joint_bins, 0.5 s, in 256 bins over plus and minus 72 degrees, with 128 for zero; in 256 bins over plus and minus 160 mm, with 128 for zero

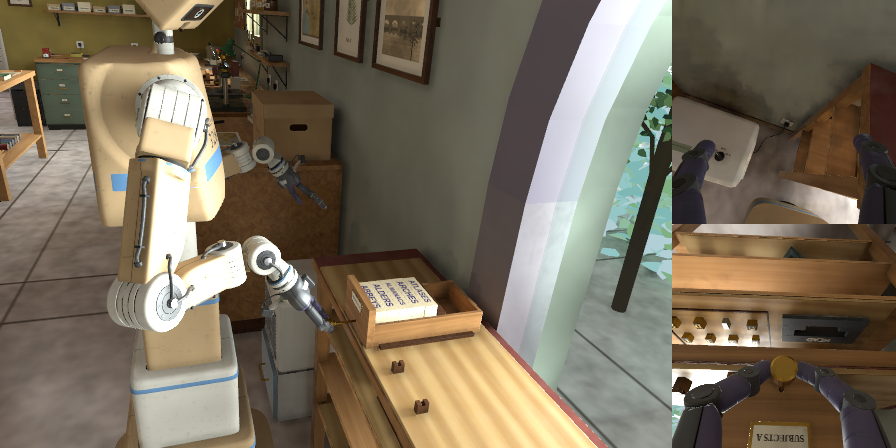R joints -16 31 -43 123 39 -58 -76, 315 -253 34, 62 0 -78, 1 100 0, 18, tips 0 -18 145, 0 17 146. L joints -7 -4 15 121 -28 -72 127, 412 301 102, 64 0 -77, 30 -92 25, 126, tips 0 74 146, 0 -74 147. Torso joints 643. Base. Camera 45 -1110 667, 28 87 -40, 96 -29 5

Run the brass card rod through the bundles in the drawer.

138 126 137 120 103 123 145 7 128 128 128 128 128 128 128 128 128 128 128 128 128 255 128 128 128 128 128 128 128 128 128 128
